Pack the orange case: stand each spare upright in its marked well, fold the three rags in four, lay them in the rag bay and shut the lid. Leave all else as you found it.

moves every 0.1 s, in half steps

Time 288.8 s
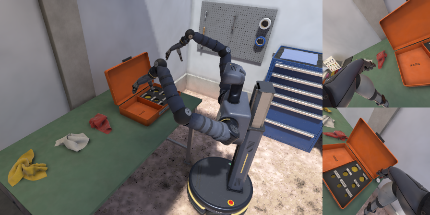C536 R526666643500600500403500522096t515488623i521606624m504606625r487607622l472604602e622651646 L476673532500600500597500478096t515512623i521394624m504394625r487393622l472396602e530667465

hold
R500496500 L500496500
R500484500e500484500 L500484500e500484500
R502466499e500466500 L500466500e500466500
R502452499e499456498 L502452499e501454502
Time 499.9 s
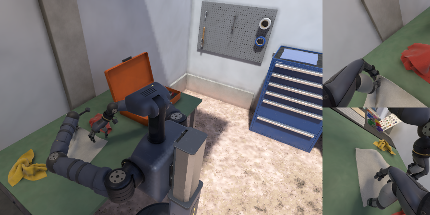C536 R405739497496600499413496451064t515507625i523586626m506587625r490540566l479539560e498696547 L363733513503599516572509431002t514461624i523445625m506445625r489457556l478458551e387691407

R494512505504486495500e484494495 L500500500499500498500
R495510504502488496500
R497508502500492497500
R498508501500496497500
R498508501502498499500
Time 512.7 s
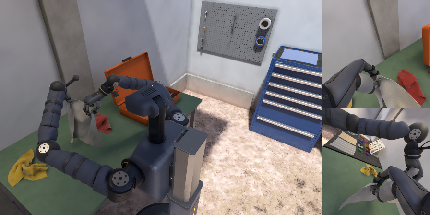C536 R405682484478597487417474451000t516541622i523555624m506554624r490543556l478542551e495674545 L370674505517594530571509430002t514461624i523445625m506445625r489457556l478458551e386667401

R503502500500498500500 L502502503499520508500e500500500
R503502500 L504502505500524510500
R503502500500498500500 L504502505501528512500
R503502500500498500500 L505502504500530510500
R503504500500498500500 L505504504500530510500
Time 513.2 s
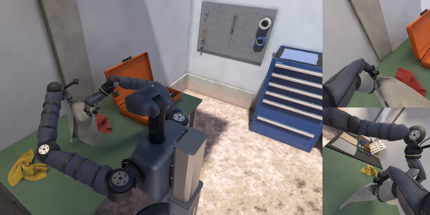C536 R406682484478597486417474450000t516541622i523555624m506554624r490543556l478542551e495675546 L371675506515595526551515416002t514461624i523445625m506445625r489457556l478458551e386668401

R503504500500498500500 L504504505501528512500
R503502500500496500500 L504502505501528512500
R503502500 L505502504501530512500
R503504500500498500500 L504504502501530512500
R503506498500498500500 L503506500500530510500
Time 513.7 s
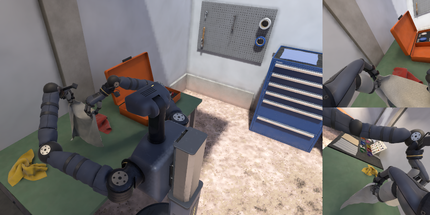C536 R407683484478597486419474448000t516541622i523555624m506554624r490543556l478542551e496676546 L372676507511597523525520405002t514461624i523444625m506445625r489457556l478458551e386671404

R500510493 L500510497500528510500
R495516491500498500500 L497516492503528510500
R492522486502498499500 L493522488505530509500
R491526485502498499500 L489526483505530509500
R491526482 L489528483505528509500
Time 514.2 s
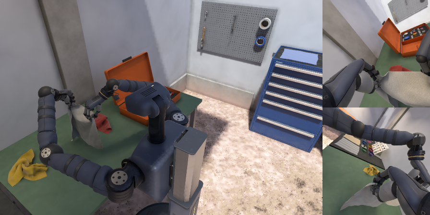C536 R405688482479597486419475446000t516541622i523555624m506554624r490543556l478542551e494678546 L371680505509597523496523403002t515461624i523444625m506445625r489457556l478458551e386676404

R491526482 L491526482505526509500e493514488
R490526480502498499500 L491524482505524506500e494514489
R487526480e485502494 L489524479504520505500
R483528475 L482530473501514504500
R480528470502500499500 L480530467500508503500
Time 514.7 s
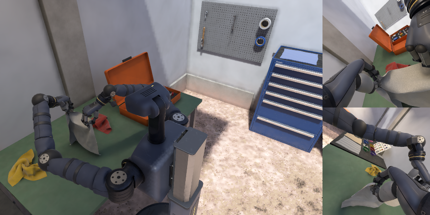C536 R402695476480597487420476445000t516541622i523555624m506554624r490543556l478542551e490680544 L367688499507597525476526406002t515461624i523444625m506445625r489457556l478458551e384681401

R478530464500500497500 L479528466500504500500
R478528464 L478528464
R478528464502500499500 L476528465
R477528467502500499500 L477528467
R476528465502500499500 L479528466
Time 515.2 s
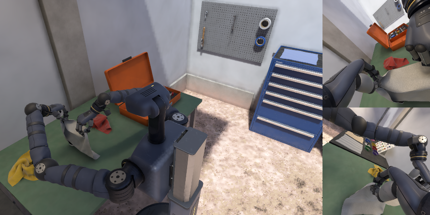C536 R396703467482598488419478445000t516541622i523555624m506554624r490543556l478542551e481682539 L361695490508597525474526407002t515461624i523444625m506445625r489457556l478458551e382687393

R476528465502500499500 L478528464
R478528464 L478528464
R479528466502500499500 L479528466
R479526466e469502476 L479528466
R477528467502500499500e468502474 L477528467
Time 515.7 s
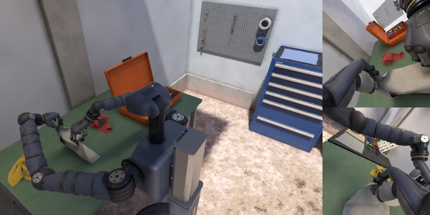C536 R390711458484598489419480445000t516541622i523555624m506554624r490543556l478542551e472683533 L355703481508597525474526407002t515461624i523444625m506445625r489457556l478458551e381692386

R476528465e470504475 L476528465
R479528466502502499500 L477528467
R480524470 L480526470
R483518475502500499500 L483520475
R488516481 L489516479
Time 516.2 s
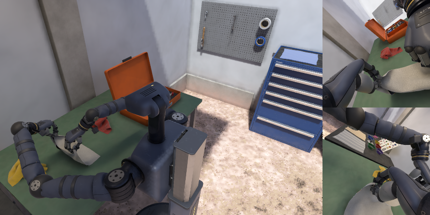C536 R384718450485598490419482445000t516541622i523555624m506553624r490543556l478542551e465685527 L350710472508597525474526407001t515461624i523444625m506445625r489457556l478458551e381696380

R492510486 L492510486
hold
hold
hold
hold
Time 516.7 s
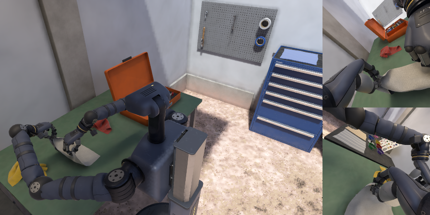C536 R383719448485598490419482445000t516541622i523555624m506553624r490543556l478542551e464686525 L348711471508597525474526407001t515461624i523444625m506445625r489457556l478458551e381697379

R504498495499500498500 L504498492
R507498487500500497500 L508498484
R513496477 L510496474501500502500
R517494469503500498500 L516494468
R518494468504500495500 L518494464e500498454
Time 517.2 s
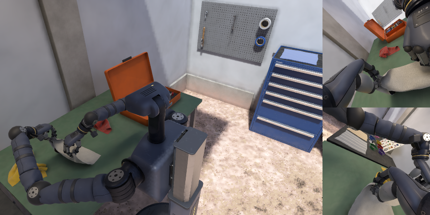C536 R386718444487599491418484445000t516541622i523555624m506553624r490543556l478542551e462684524 L351711466507597525474526407001t515461624i523444625m506445625r489457556l478458551e381698373

R520494470 L516494462e501498456
R521494469502500496500 L515494463
R520494470502500496500 L516496465
R516494472502500496500 L516496468
R513496475 L514496472
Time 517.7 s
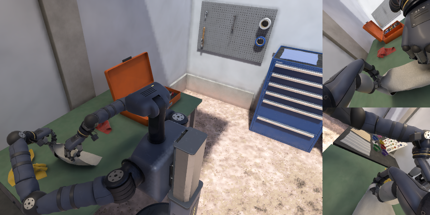C536 R391717436491599493418489444000t516541622i523555624m506553624r490543556l478542551e459682520 L355709456507597525474526407002t515461624i523444625m506445625r489457556l478458551e382699362

R511496481502500499500 L510496480
R509498488 L506498488
L504498495
R502500499
hold
L500500500
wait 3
